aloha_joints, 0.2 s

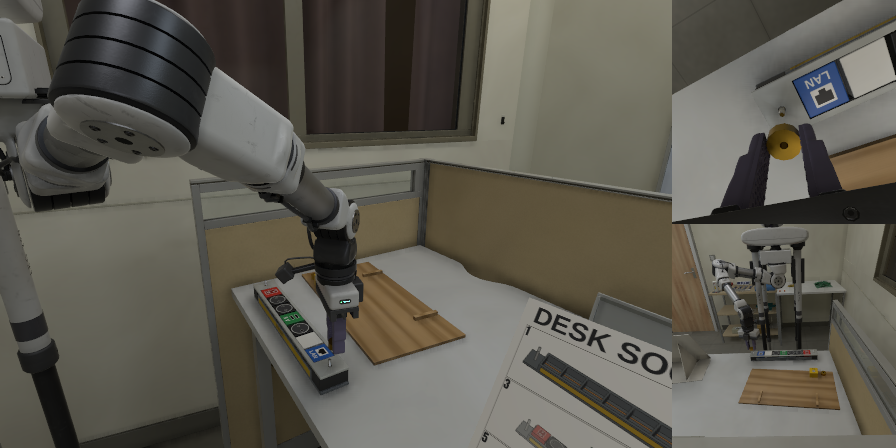R joints 78 108 -116 124 -88 59 -125, 596 -157 92, -1 0 -100, 24 97 0, 26. Torso joints 673. Base. Camera 326 -648 480, 46 84 -29, 87 -49 -1
[1.367, 1.886, -2.021, 2.163, -1.534, 1.032, -2.185, 0.24, 0.673, 0.000, 0.000, 0.000]

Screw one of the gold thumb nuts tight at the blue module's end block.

[1.370, 1.875, -2.045, 2.183, -1.570, 1.017, -2.158, 0.17, 0.673, 0.000, 0.000, 0.000]
